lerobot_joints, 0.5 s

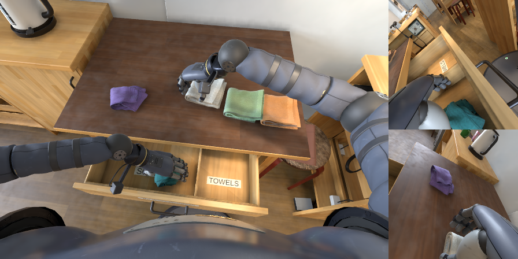R joints 59 28 -72 99 60 -59 8, 519 6 886, -1 1 -100, 53 85 0, 50, tips 15 14 125, 21 79 125, 4 79 125, -13 80 122, -28 82 109. L joints 39 52 -88 117 68 -40 -40, 284 101 730, 0 0 -100, 13 99 0, 96, tips 15 21 118, 21 -115 119, 4 -116 120, -12 -116 116, -28 -113 96. Torso joints 704. Base. Head 0 62. Camera 115 0 1396, 47 0 -88, 0 -100 0
{"right_j1.pos": 59.4, "right_j2.pos": 28.4, "right_j3.pos": -72.1, "right_j4.pos": 98.8, "right_j5.pos": 60.0, "right_j6.pos": -58.9, "right_j7.pos": 8.0, "right_grip.pos": 52, "right_thumb_x.pos": 15.2, "right_thumb_y.pos": 14.0, "right_thumb_z.pos": 124.6, "right_index_x.pos": 21.1, "right_index_y.pos": 79.3, "right_index_z.pos": 125.3, "right_middle_x.pos": 4.0, "right_middle_y.pos": 79.4, "right_middle_z.pos": 125.3, "right_ring_x.pos": -12.6, "right_ring_y.pos": 80.0, "right_ring_z.pos": 121.9, "right_little_x.pos": -27.6, "right_little_y.pos": 81.9, "right_little_z.pos": 109.3, "left_j1.pos": 39.2, "left_j2.pos": 52.4, "left_j3.pos": -88.1, "left_j4.pos": 116.5, "left_j5.pos": 68.0, "left_j6.pos": -39.7, "left_j7.pos": -40.3, "left_grip.pos": 100, "left_thumb_x.pos": 15.3, "left_thumb_y.pos": 21.4, "left_thumb_z.pos": 117.8, "left_index_x.pos": 21.4, "left_index_y.pos": -115.1, "left_index_z.pos": 118.8, "left_middle_x.pos": 3.9, "left_middle_y.pos": -115.5, "left_middle_z.pos": 120.4, "left_ring_x.pos": -12.3, "left_ring_y.pos": -116.1, "left_ring_z.pos": 116.1, "left_little_x.pos": -28.5, "left_little_y.pos": -113.3, "left_little_z.pos": 95.8, "t1.pos": 704.3, "forward.pos": 0.0, "left.pos": 0.0, "turn_left.pos": 0.0, "pan.pos": 0.0, "tilt.pos": 62.0}

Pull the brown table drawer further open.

{"right_j1.pos": 59.4, "right_j2.pos": 28.4, "right_j3.pos": -72.1, "right_j4.pos": 98.8, "right_j5.pos": 60.0, "right_j6.pos": -58.9, "right_j7.pos": 7.9, "right_grip.pos": 53, "right_thumb_x.pos": 15.1, "right_thumb_y.pos": 13.4, "right_thumb_z.pos": 124.7, "right_index_x.pos": 21.1, "right_index_y.pos": 79.5, "right_index_z.pos": 125.3, "right_middle_x.pos": 3.9, "right_middle_y.pos": 79.4, "right_middle_z.pos": 125.3, "right_ring_x.pos": -12.6, "right_ring_y.pos": 79.8, "right_ring_z.pos": 121.8, "right_little_x.pos": -27.7, "right_little_y.pos": 82.3, "right_little_z.pos": 109.4, "left_j1.pos": 36.3, "left_j2.pos": 54.9, "left_j3.pos": -88.6, "left_j4.pos": 121.4, "left_j5.pos": 62.0, "left_j6.pos": -39.1, "left_j7.pos": -36.1, "left_grip.pos": 100, "left_thumb_x.pos": 15.2, "left_thumb_y.pos": 21.6, "left_thumb_z.pos": 117.7, "left_index_x.pos": 21.4, "left_index_y.pos": -115.2, "left_index_z.pos": 118.7, "left_middle_x.pos": 3.9, "left_middle_y.pos": -115.7, "left_middle_z.pos": 120.4, "left_ring_x.pos": -12.3, "left_ring_y.pos": -116.3, "left_ring_z.pos": 116.1, "left_little_x.pos": -28.5, "left_little_y.pos": -113.3, "left_little_z.pos": 95.9, "t1.pos": 704.3, "forward.pos": 0.0, "left.pos": 0.0, "turn_left.pos": 0.0, "pan.pos": 0.0, "tilt.pos": 62.0}
